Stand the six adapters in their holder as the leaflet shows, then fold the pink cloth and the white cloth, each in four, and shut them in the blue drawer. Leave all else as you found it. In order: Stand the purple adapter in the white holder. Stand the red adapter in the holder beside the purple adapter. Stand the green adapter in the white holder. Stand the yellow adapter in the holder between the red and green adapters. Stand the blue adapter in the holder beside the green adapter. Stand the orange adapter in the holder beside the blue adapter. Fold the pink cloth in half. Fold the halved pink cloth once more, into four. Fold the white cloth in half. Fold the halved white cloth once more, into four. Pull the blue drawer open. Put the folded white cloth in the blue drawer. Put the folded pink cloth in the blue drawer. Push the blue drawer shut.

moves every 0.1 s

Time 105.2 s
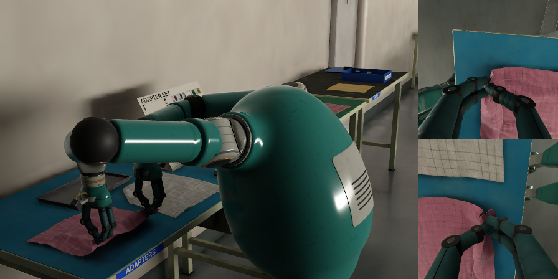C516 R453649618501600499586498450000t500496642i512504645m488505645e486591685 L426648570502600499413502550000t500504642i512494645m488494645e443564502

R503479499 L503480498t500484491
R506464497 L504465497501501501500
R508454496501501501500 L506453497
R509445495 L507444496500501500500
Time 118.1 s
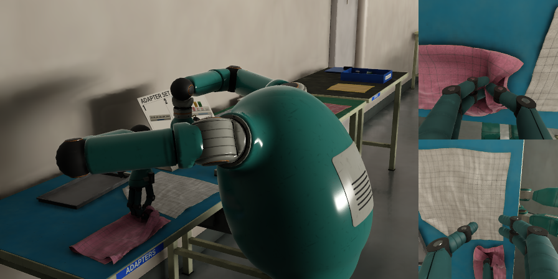C516 R477629667500600500585500448036t500473646i512526646m488526646e521574727 L448655622498600496551505586000t500505642i512494644m488493645e419590556

L501506502
Lt500484491
hold
Li500514493m500514493
hold
L500499500t500489494i500510495m500510495
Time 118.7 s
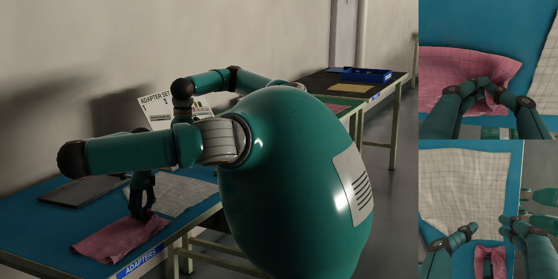C516 R477629667500600500585500448036t500473646i512526646m488526646e521574727 L448657622498600496551505586000t500504642i512494644m488493645e419591557

L500497500t500504500i500496500m500497500
Lt500520503i500482502m500483502
Lt500524504i500479502m500479502
Lt500520503i500482502
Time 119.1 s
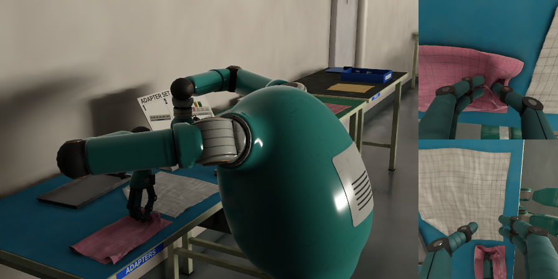C516 R477629667500600500585500448036t500473646i512526646m488526646e521574727 L448656622498600496551505586022t500520645i512481646m488481646e419591557

hold
Lt500503500i500497500
Li500499500
L500494500
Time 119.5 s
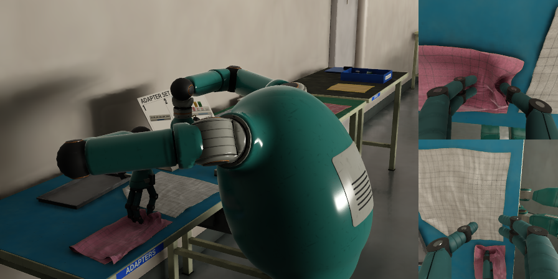C516 R477629667500600500585500448036t500473646i512526646m488526646e521574727 L448656622498600496551505586040t500529646i512472647m488472647e419591557

L500484500501500499500
L499472500502500499500e499481494
L499462500502500499500
L500463500502500499500
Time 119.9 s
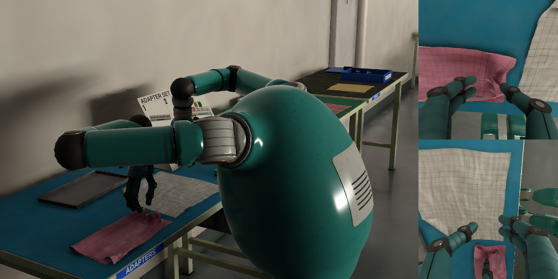C516 R477629667500600500585500448036t500473646i512526646m488526646e521573727 L448645622499600498551502586040t500529645i512472647m488472647e419584555

L500472500502500499500
L500483500501500499500
hold
L500499500
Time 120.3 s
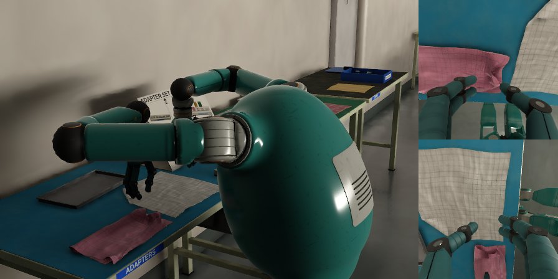C516 R477629667500600500585500448036t500473646i512526646m488526646e521573727 L448637622500600500551500586040t500529645i512472647m488472647e419580553

hold
hold
L503509502t500504500i500496500m500496500
L505519504499501501500
L508530506497501501500m500497500
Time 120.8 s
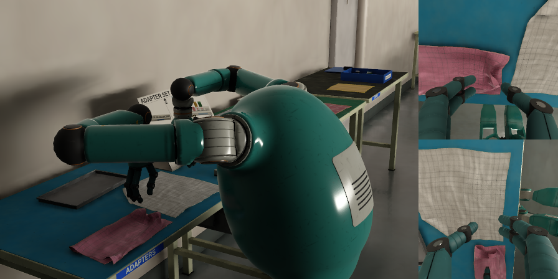C516 R477629667500600500585500448036t500473646i512526646m488526646e521573727 L449641623499600499552501585045t500532645i512470647m488470647e419582555

L510536507497501501500
L508535505498501501500
L504527502
L501518500
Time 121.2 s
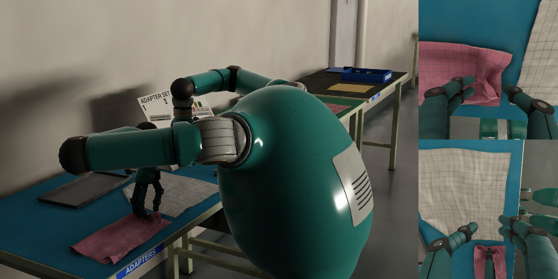C516 R477629667500600500585500448036t500473646i512526646m488526646e521573727 L452655625498600496553504585047t500533645i512469647m488469647e420591561

L500512500
L500509500
L500507500
L500505500
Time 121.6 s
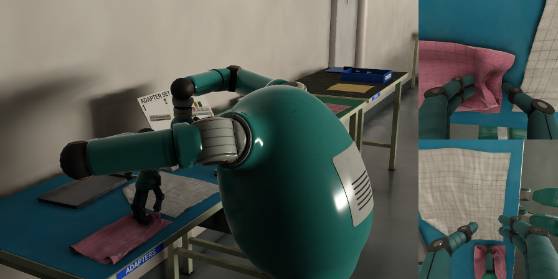C516 R477629667500600500585500448036t500473646i512526646m488526646e521573727 L452658625498600497553504585046t500532645i512468647m488469647e420593561

hold
L499505499499500501500
hold
Lt500502501
Lt500499501i500503500m500503500
L498504498t500496500i500504499m500504499
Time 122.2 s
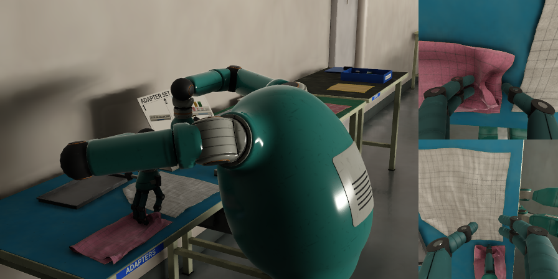C516 R477629667500600500585500448036t500473646i512526646m488526646e521574727 L453658625498600497553503585046t500531645i512468647m488469647e420593561

L498504496t500489498i500509498m500509498
L497504495t500481495i500514497m500514497
L497504495t500480494i500515497m500515497
L497503496t500480493i500516496m500516496
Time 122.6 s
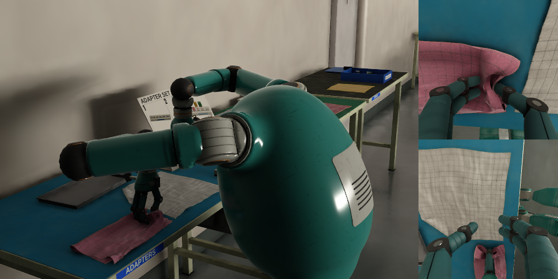C516 R477629667500600500585500448036t500473646i512526646m488526646e521574727 L452659624498600497553504585017t500515641i512481644m488482644e420593559

L498502497t500486495i500514496m500514496e499496498
L499501497t500491498i500510498m500510498
L499501497t500495500m500507499
L498501497
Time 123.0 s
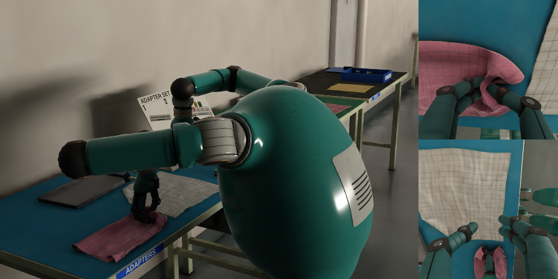C516 R477629667500600500585500448036t500473646i512526646m488526646e521574727 L451659623497600496553504585000t500507639i512489643m488490643e420592558

L498502496t500492497i500510497m500509497
L498503496t500490496i500512496m500511496
L497503496t500489496
L497503495i500512496m500511496
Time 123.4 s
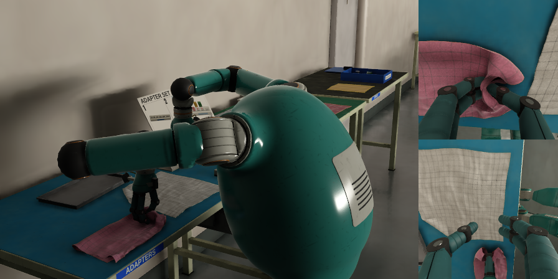C516 R477629667500600500585500448036t500473646i512526646m488526646e521574727 L450659622497600497553504585000t500507640i512489644m488491644e419591557

L498504495t500488495i500513495m500512495
L498504496t500488495
L498504496i500514495
L498505496t500487494
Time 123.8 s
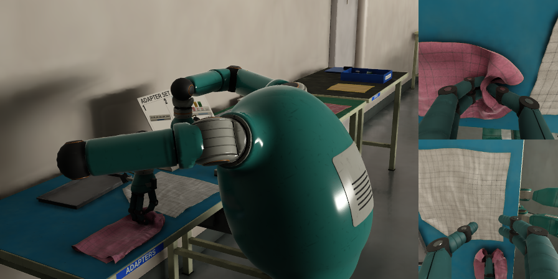C516 R477629667500600500585500448036t500473646i512526646m488526646e521574727 L449659621497600497553504585000t500507640i512489644m488491644e419591556

L499504497
Lm500513495
L500502498i500514494
L500495498
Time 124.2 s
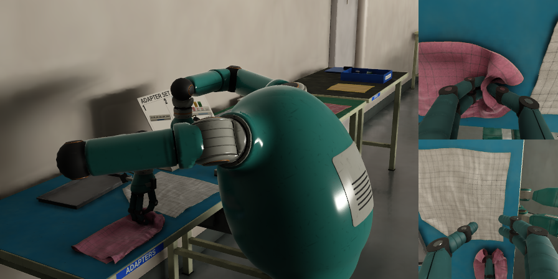C516 R477629667500600500585500448036t500473646i512526646m488526646e521574727 L449658620497600496553505585000t500507641i512489645m488492644e419591555

L499487498t500486494
L498478497i500515494
L497474495t500486493m500513494
L496477494t500486493i500516493
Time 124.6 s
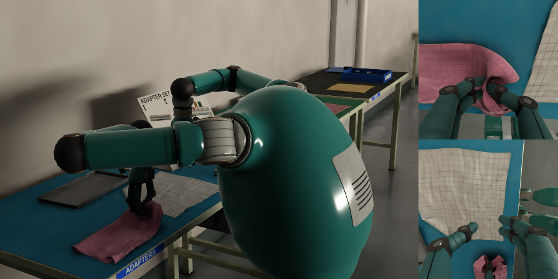C516 R477629667500600500585500448036t500473646i512526646m488526646e521574727 L448649619497600496553505585000t500506641i512489645m488492645e419586553

L496482495m500514494
L498490497
hold
Lt500485492i500517493
Lm500514493
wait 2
Lt500484492
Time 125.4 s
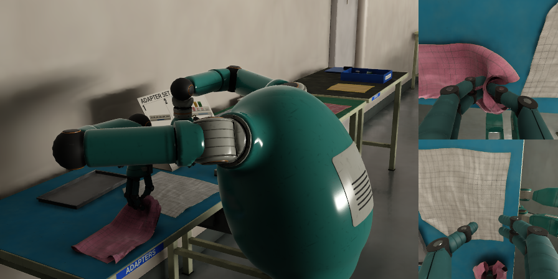C516 R477629667500600500585500448036t500473646i512526646m488526646e521574727 L448646617497600496553505585000t500506642i512490646m488492645e419583551

L500497500501500499500
L500488501i500517492m500515493
L499476502502500498500
L498462503504500498500
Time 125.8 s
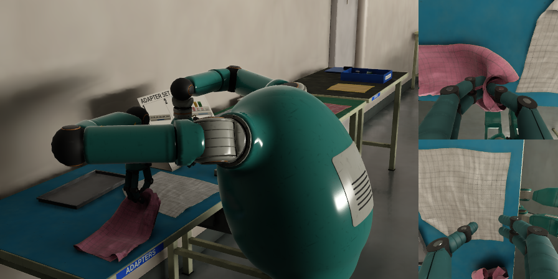C516 R477629667500600500585500448036t500473646i512526646m488526646e521574727 L447638618500600499553501585000t500506642i512489646m488492645e419580550

L498452503506499497500
L498445504506500496500e504470489
L498441505506500496500
L497440508506500496500
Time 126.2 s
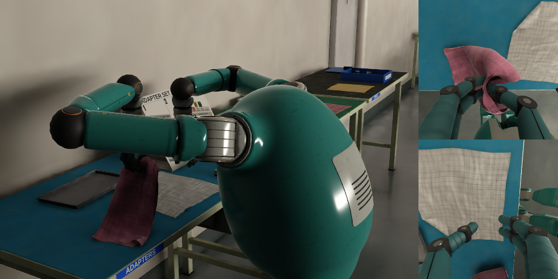C516 R477629667500600500585500448036t500473646i512526646m488526646e521573727 L447614620505600508552491585000t500506642i512489646m488492645e421569546

L496442510505500496500
L495443514504500497500i500518492
L493454509t500484491
L487481493
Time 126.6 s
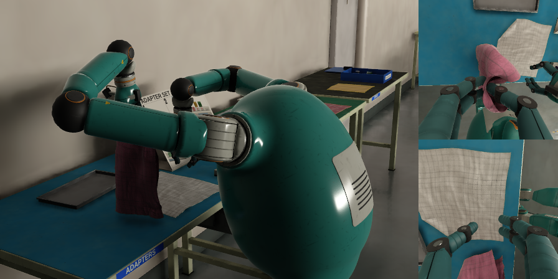C516 R477629667500600500585500448036t500473646i512526646m488526646e521573727 L444593624508599513552485584000t500506642i512489646m488492645e422560548

L480507477
L478522468498500501500
L479528467497500502500
L480530468497500502500e510505462
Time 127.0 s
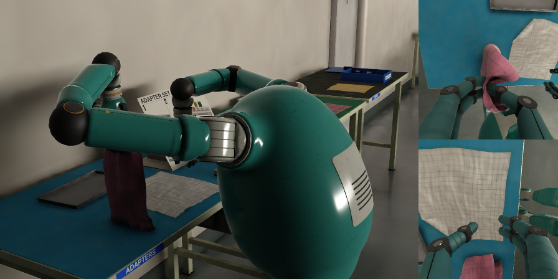C516 R477629667500600500585500448036t500473646i512526646m488526646e521573727 L435602611507599510552488584000t500506642i512489646m488492645e424564535

L480530468498500502500e512505464
L480530466497500502500e513505465
L480531466497500502500e513505469
Re500495499 L480529468497500502500
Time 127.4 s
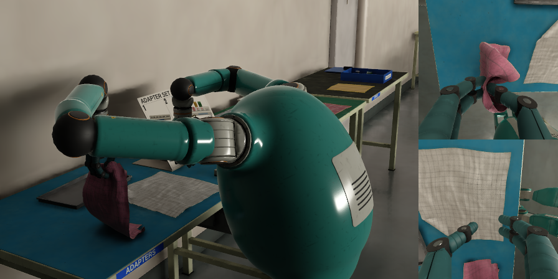C516 R477629667500600500585500448036t500473646i512526646m488526646e521574727 L426615597504600506553492585000t500506642i512489646m488492645e429566520

L481530468497500502500
L480529468498500502500
L481531467497500502500
L481528469497500502500
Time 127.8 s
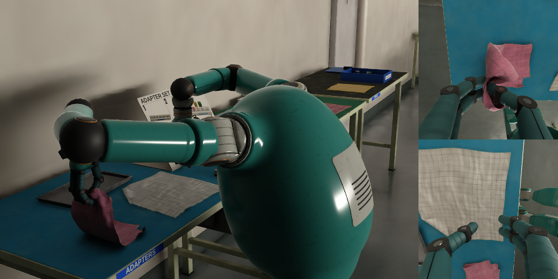C516 R477629667500600500585500448036t500473646i512526646m488526646e521572727 L418628583502600502553497585000t500506642i512489646m488492645e436566510

L483525472498500502500
L487519479498500501500
L492512487
L497505494
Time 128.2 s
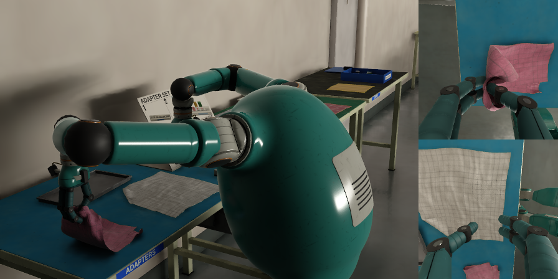C516 R477629667500600500585500448036t500473646i512526646m488526646e521572727 L413635575501600500553499585000t500506642i512489646m488492645e439566506

L499501499500499501500
hold
hold
hold
L503502509
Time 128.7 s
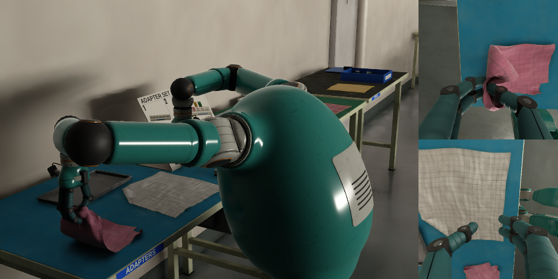C516 R477629667500600500585500448036t500473646i512526646m488526646e521572727 L413635575500600500552500585000t500506642i512489646m488492645e439566505

L506504519
L510508530
L515511537
L519513539
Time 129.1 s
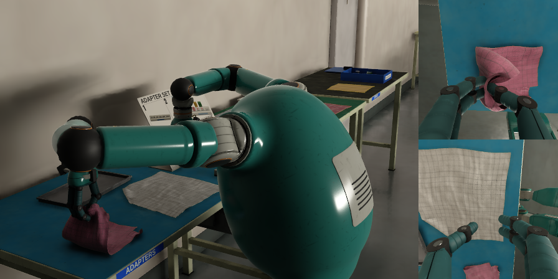C516 R477629667500600500585500448036t500473646i512526646m488526646e521572727 L417639586500600500552500585000t500506642i512489646m488492645e432572514

L521514538
L522517536e482518534
L521519534e485517533
L517520527
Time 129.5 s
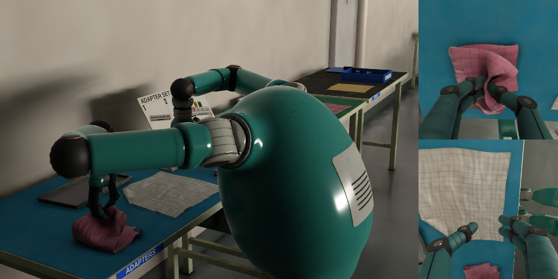C516 R477629667500600500585500448036t500473646i512526646m488526646e521573727 L426646602500600500552500585000t500506642i512489646m488492645e424581528

L512519518500500500500
L506520508
L501516501i500517492
L500510499t500492496i500510495m500508496
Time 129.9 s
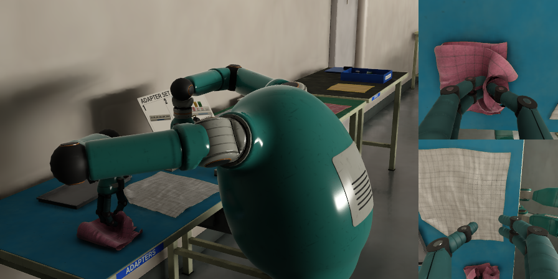C516 R477629667500600500585500448036t500473646i512526646m488526646e521572727 L429654607500600500552500585000t500506642i512489646m488492645e423586533

L501504501t500508501i500496499m500494500
L501500503t500519503i500486500m500484501
L501500503t500521504i500484501m500482502
L502500503t500514502i500488501m500487501
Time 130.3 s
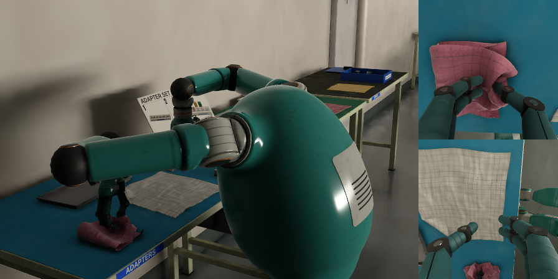C516 R477629667500600500585500448036t500473646i512526646m488526646e521572727 L430655608500600500552500585025t500521645i512479646m488480646e422587534

L502500502
L501500502t500501500i500499500m500499500
L501498503
R502500504 L501491502
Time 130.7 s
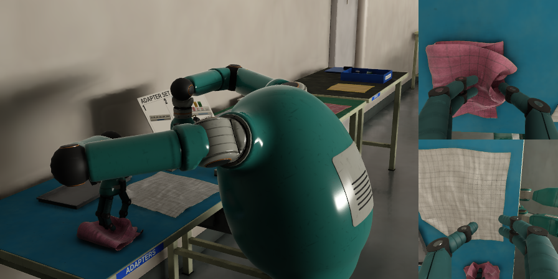C516 R477629667500600500585500448036t500473646i512526646m488526646e521572727 L430654609500600500552500585035t500527645i512474647m488474646e422587535

R504499508 L501483501
R506499511 L502476502500497500500
R507499513 L504471506500491500500
R508499517 L511471514500479499500
